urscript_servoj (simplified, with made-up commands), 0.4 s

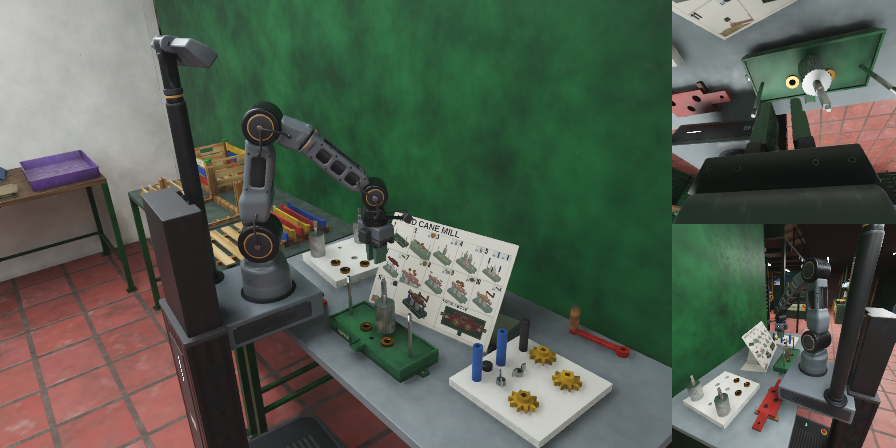R joints 31 2 132 -1 47 -35, 327 -165 240, -1 0 -100, 7 -100 0, 19. Torso joints 577. Base. Camera -403 -1252 918, 45 80 -40, 85 -51 -7
servoj([0.5491, 0.0292, 2.2981, -0.0091, 0.8205, -0.6099])
rq_move(204)
set_torso([0.577])
set_base([0.000, 0.000, 0.0000])

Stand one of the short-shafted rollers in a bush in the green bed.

servoj([0.2141, 0.0230, 2.3349, -0.0032, 0.7898, -0.2788])
set_base([0.000, 0.000, -0.0004])
